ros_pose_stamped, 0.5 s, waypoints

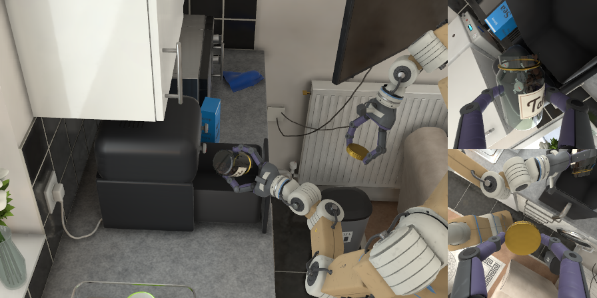R 358 -72 342, 11 33 -94, 96 -29 1, 53, tips 0 -34 146, 0 35 146. L 620 122 237, 99 13 -7, -14 57 -81, 61, tips 0 38 146, 0 -40 146. Camera -174 931 1256, 54 -53 -65, -68 -73 2
right_pose: {position: {x: 0.3579, y: -0.0718, z: 0.3416}, orientation: {x: -0.792, y: -0.585, z: -0.143, w: 0.102}}
right_gripper: {position: 0.0527}
right_thumb: {thumb_x: 0.0000, thumb_y: -0.0343, thumb_z: 0.1456}
right_index: {index_x: 0.0000, index_y: 0.0351, index_z: 0.1462}
left_pose: {position: {x: 0.6203, y: 0.1224, z: 0.2368}, orientation: {x: -0.379, y: 0.628, z: -0.271, w: 0.624}}
left_gripper: {position: 0.0614}
left_thumb: {thumb_x: 0.0000, thumb_y: 0.0381, thumb_z: 0.1457}
left_index: {index_x: 0.0000, index_y: -0.0398, index_z: 0.1461}

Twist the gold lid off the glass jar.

right_pose: {position: {x: 0.3580, y: -0.0718, z: 0.3416}, orientation: {x: -0.792, y: -0.585, z: -0.143, w: 0.101}}
right_gripper: {position: 0.0388}
right_thumb: {thumb_x: 0.0000, thumb_y: -0.0044, thumb_z: 0.1358}
right_index: {index_x: 0.0000, index_y: -0.0070, index_z: 0.1294}
left_pose: {position: {x: 0.6228, y: 0.1073, z: 0.2490}, orientation: {x: -0.290, y: 0.671, z: -0.186, w: 0.657}}
left_gripper: {position: 0.0473}
left_thumb: {thumb_x: 0.0000, thumb_y: 0.0084, thumb_z: 0.1378}
left_index: {index_x: 0.0000, index_y: 0.0044, index_z: 0.1314}
